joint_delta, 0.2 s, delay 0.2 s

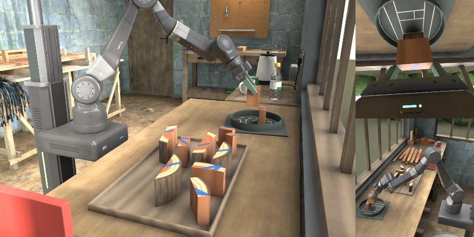R joints -30 41 79 -34 26 49, 707 245 152, 64 8 -77, -12 99 0, 79. Torso joints 399. Base. Camera 861 -1008 402, -35 89 -29, 93 37 0

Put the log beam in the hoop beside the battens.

R504525527427460573490
